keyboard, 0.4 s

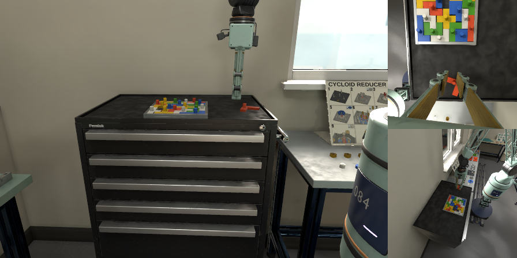R 165 161 950, -2 100 0, 18 1 98, 30. Base. Camera 232, 0 31 95, 100 0 0

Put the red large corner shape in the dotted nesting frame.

> d27 f9 w4 q3
